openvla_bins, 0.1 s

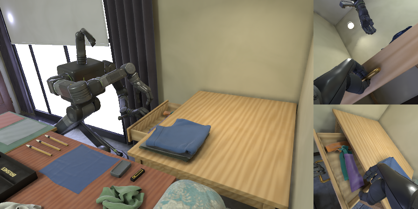R -83 -20 1336, -10 91 40, 99 11 0, 38, tips 15 20 124, 21 73 125, 4 73 125, -13 74 122, -28 76 109. L -69 105 1573, 78 58 -25, -35 73 59, 0, tips 15 -41 123, 22 -49 123, 4 -46 123, -12 -44 120, -27 -52 109. Base. Camera 1413, -7 -92 -40

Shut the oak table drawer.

128 128 128 128 128 128 100 128 128 128 128 128 128 128 128 128 128 128 128 128 128 128 128 128 128 128 128 128 0 128 128 128 128 128 128 128 128 128 128 128 128 128 128 128 132 128 128
